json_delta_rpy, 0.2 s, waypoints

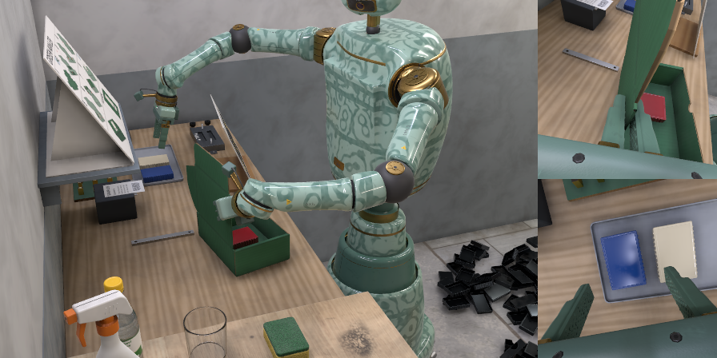R 591 -397 132, 25 -1 -97, -6 -100 -1, 82. L 567 199 180, 6 -84 -54, -100 -7 -1, 8. Base. Camera 964 1419 917, -34 -82 -46, -92 39 -2

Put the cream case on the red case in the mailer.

{"right": {"position": {"x": -1.0, "y": -41.5, "z": -21.7}, "rotation": {"roll": -0.5, "pitch": -0.8, "yaw": -1.4}}, "left": {"position": {"x": -0.1, "y": 0.2, "z": 0.2}}, "base": {"forward": 0.0, "left": 0.1, "turn_left": 0.0}}
